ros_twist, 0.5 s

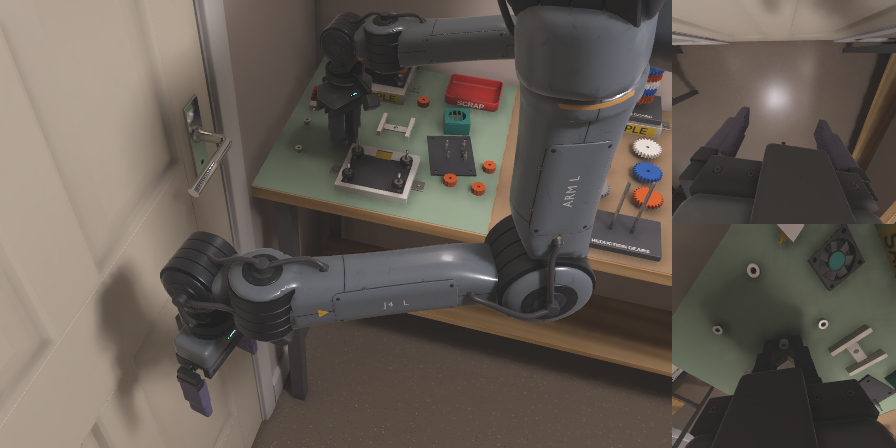R 450 -184 21, 0 0 -100, -35 -94 0, 27. L 330 380 71, 0 0 -100, 0 -100 0, 94. Base. Camera -23 729 852, 33 -61 -72, -88 -47 0

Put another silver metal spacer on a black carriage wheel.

right_twist: {linear: {x: 0.001, y: 0.000, z: -0.010}, angular: {x: 0.00, y: 0.00, z: 0.00}}
right_gripper: {position: 0.000}
left_twist: {linear: {x: 0.000, y: 0.000, z: 0.000}, angular: {x: 0.00, y: 0.00, z: 0.00}}
left_gripper: {position: 0.094}
cmd_vel: {linear: {x: 0.000, y: 0.000}, angular: {z: 0.000}}
